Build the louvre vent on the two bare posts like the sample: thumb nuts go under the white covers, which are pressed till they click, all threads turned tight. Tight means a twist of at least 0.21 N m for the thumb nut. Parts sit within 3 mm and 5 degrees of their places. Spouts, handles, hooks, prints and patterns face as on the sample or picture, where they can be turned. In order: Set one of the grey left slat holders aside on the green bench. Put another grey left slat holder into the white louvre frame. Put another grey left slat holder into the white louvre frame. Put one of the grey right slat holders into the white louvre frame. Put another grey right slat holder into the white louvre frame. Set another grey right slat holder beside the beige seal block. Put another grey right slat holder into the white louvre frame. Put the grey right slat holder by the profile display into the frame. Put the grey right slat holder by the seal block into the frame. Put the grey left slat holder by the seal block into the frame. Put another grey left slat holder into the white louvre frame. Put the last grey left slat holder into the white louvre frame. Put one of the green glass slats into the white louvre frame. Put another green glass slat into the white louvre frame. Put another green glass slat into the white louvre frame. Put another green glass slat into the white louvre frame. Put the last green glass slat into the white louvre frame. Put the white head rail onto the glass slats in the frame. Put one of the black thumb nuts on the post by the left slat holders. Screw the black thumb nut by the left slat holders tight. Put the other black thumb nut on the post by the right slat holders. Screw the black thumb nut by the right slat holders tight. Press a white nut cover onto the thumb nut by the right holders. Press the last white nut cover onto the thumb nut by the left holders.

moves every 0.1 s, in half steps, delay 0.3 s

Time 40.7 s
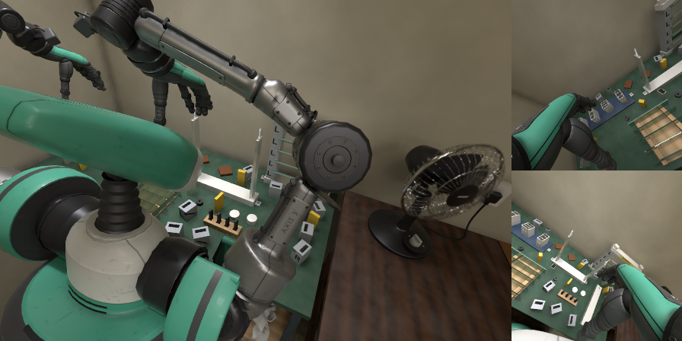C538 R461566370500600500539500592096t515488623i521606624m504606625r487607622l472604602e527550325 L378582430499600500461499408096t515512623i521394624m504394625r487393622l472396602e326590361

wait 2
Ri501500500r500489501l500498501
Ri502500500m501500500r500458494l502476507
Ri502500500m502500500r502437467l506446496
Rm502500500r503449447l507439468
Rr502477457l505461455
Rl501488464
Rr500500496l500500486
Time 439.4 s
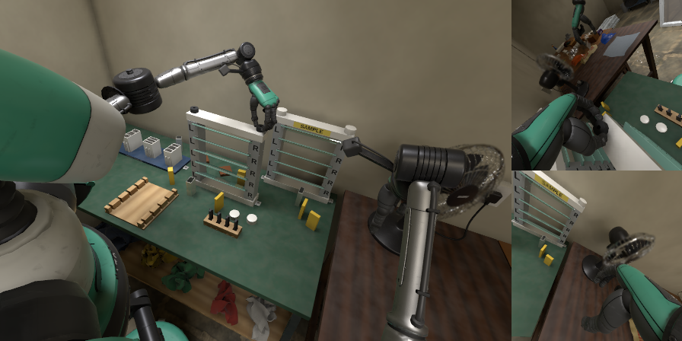C538 R572593337502600499564499577066t515506625i523587626m506587626r490540566l479539560e535597255 L511599433501600501425500566022t516472624i524434625m507434625r490457556l478458551e427568408

L499500496497400499500t501501500i500497500m500497500
L499500498499400498500t501503499i500497500m500496500
L501502497498400501500r500500501l500500501e483472495
L503500497498400501500t500502500r500502502l500501501
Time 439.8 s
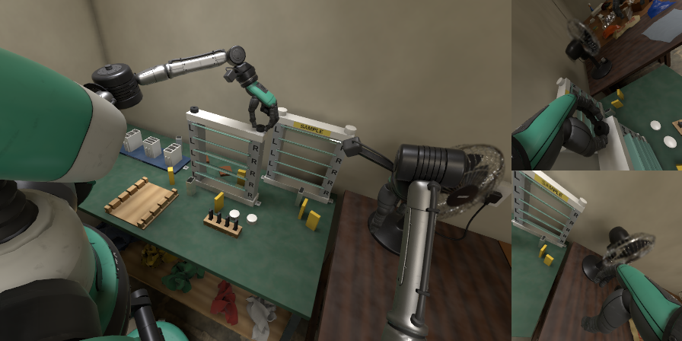C538 R572593337502600499564499577066t515506625i523587626m506587626r490540566l479539560e535597255 L511599433499600501401499516027t516475625i524433625m507433625r490458556l478458551e411567412

L502500499500398500500t499501500i500499500r500501506l501502505
L500500500500398500500r500500505l500501503
L500498500500398500500t499500500m499500500r500500503l501502504e565468481
L500500500499398503500r500500502l500501504
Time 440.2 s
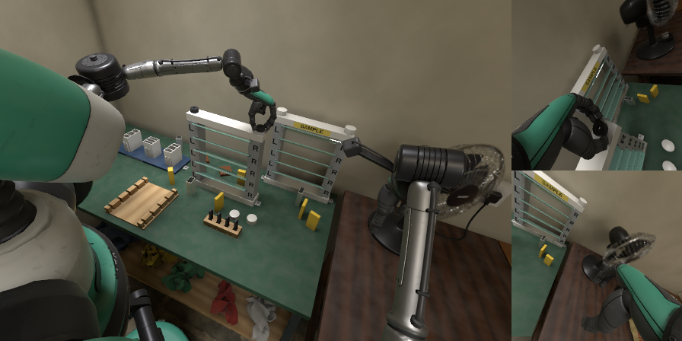C538 R572593337502600499564499577066t515506625i523587626m506587626r490540566l479539560e535597255 L511599433500600500416500446033t516477624i524430625m507429625r490459557l478458552e406562411

L500498500499398503500r500500502l501501504
L502500499499398503500r500500502l500500502e596486461
L502500499499398503500r500500502l501500501
L499500498499398503500r500500502
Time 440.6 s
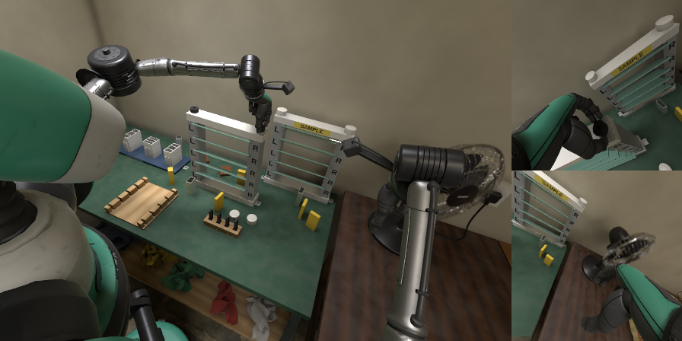C538 R572593337502600499564499577066t515506625i523587626m506587626r490540566l479539560e535597255 L511599433501600500475500403034t515478624i524429625m506429625r490459562l478461557e418556407

L499500496498402501500
L499502496499416503500e590516436
Re499500498 L499504498497430503500e587508424
L501498497500456500500
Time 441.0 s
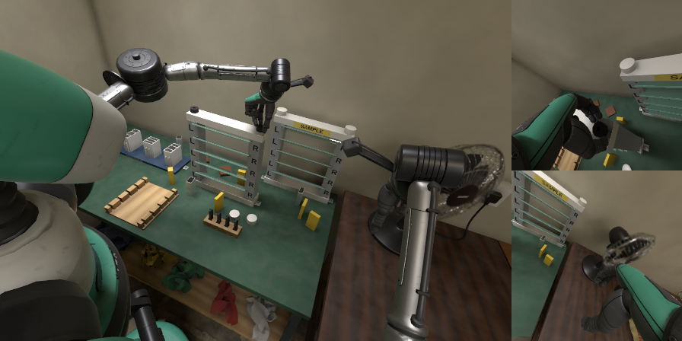C538 R572593337502600499564499577066t515506625i523587626m506587626r490540566l479539560e535597255 L512598434501600501547500412034t515478624i524429625m506429625r490459565l479461559e438556399

L501492497501482497500
L498498501
hold
Li500501500m500501500
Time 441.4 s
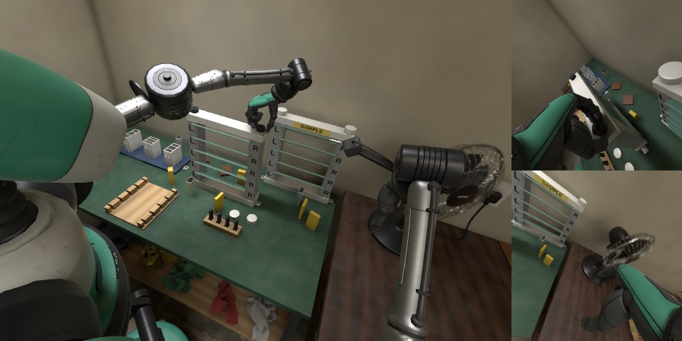C538 R572593337502600499564499577066t515506625i523587626m506587626r490540566l479539560e535597255 L512599433500600500584500446034t515478624i524429625m506429625r490459566l479461559e455558385

Re500500500 L500500500501510502500t500496500i500504500m500505500e488484507
L500498500501524502500
L498498501500546500500t500496500i500505500m500505500
L497500499499570498500t500496500i500504500m500501500
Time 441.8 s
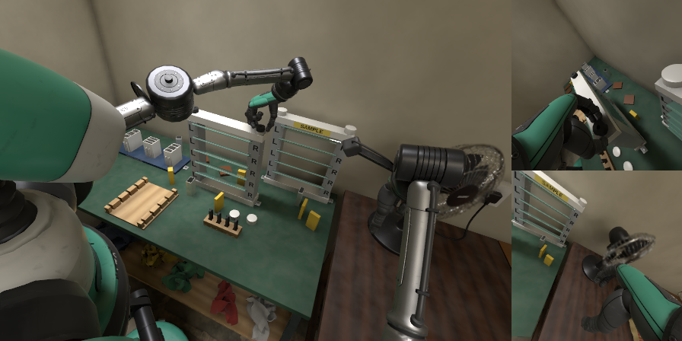C538 R572593337502600499564499577066t515506625i523587626m506587626r490540566l479539560e535597255 L511599433501600500585500448034t515478624i524429625m506429625r490459566l479461559e456559385

L497498499499586498500e406456551
L499498498500594500500t500489497i499505498m500506497r500500499
L499500498500598500500t501477492i498510496m500512495r500500497l500500498
L499500498500600500500t502469487i497514495m500516493e402496542
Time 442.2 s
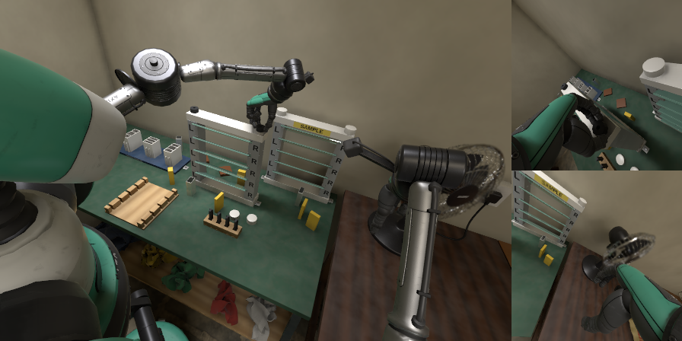C538 R572593337502600499564499577066t515506625i523587626m506587626r490540566l479539560e535597255 L511599433500600500564500423025t516473624i524434625m506433626r490459566l479461559e445551392

L497498499502602499500t501471488r500500497l501500497
L498498501502602499500i498514496m499516494r500500497
L498498501499600498500t501473489l501499497e423526528
L498498501499600498500t500476491i499512496m499514495r500500497
